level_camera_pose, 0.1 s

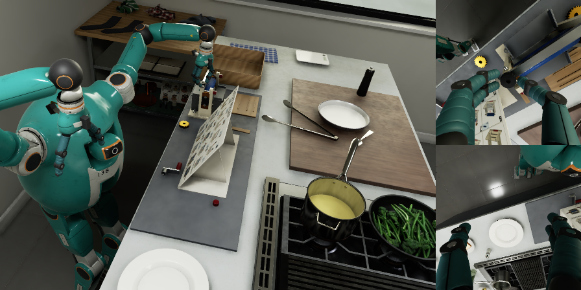R -297 673 761, 0 100 0, 43 0 90, 126, tips 0 -75 146, 12 74 147, -12 74 147. L 20 865 1554, 0 100 1, 76 -1 66, 30, tips 0 24 146, 12 -23 147, -12 -23 146. Base. Camera 1078, 6 62 78, 99 -10 0
R426668440500600500543500590126t500500500i500500500m500500500 L505716639500600501576499566030t500500500i500500500m500500500 B500500500

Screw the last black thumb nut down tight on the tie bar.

L505716638499600501537499593030
